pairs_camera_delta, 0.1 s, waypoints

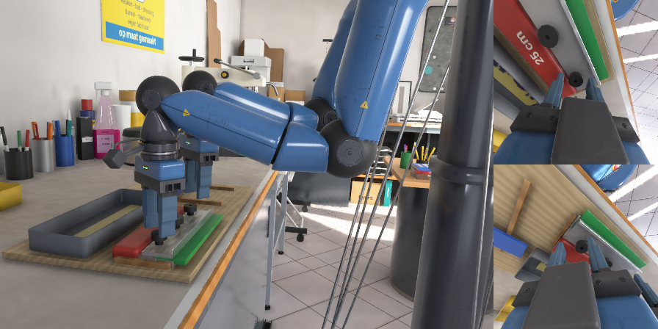R -112 57 891, -6 98 20, 62 19 -76, 44. L -156 108 711, -4 98 20, 65 18 -74, 44. Camera 323, 4 -98 -20

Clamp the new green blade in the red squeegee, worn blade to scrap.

R: position x=+20 y=-12 z=+37 rotation rx=+0.0 ry=-0.2 rz=-0.8 grip=+24 | L: position x=+1 y=-7 z=+4 rotation rx=+1.1 ry=-27.4 rz=-5.5 grip=+1
